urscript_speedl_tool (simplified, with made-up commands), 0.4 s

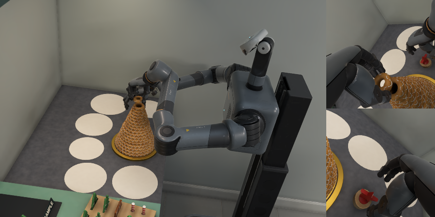R -29 1128 1616, 0 100 0, -99 1 13, 65, tips 16 6 123, 27 88 125, 6 88 124, -13 40 66. L -12 946 1436, 0 100 0, 83 0 -56, 38, tips 16 -20 123, 26 -73 124, 6 -75 124, -13 -42 56. Base. Camera 1233, 6 57 82, 99 -11 0

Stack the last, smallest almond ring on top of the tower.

right: speedl(in_tool([-0.001, 0.001, 0.002, 0.00, 0.00, 0.00]), a=5)
right: rq_move(85)
right: set_thumb([0.000, 0.000, 0.000])
right: set_index([0.000, -0.003, 0.000])
right: set_middle([0.000, -0.003, 0.000])
right: set_ring([0.000, 0.000, 0.000])
left: speedl(in_tool([0.007, 0.005, 0.011, 0.00, 0.00, 0.00]), a=5)
left: rq_move(193)
left: set_thumb([0.000, 0.000, 0.000])
left: set_index([0.000, 0.000, 0.000])
left: set_middle([0.000, 0.000, 0.000])
left: set_ring([0.000, 0.000, 0.000])
set_base([0.000, 0.000, 0.000])
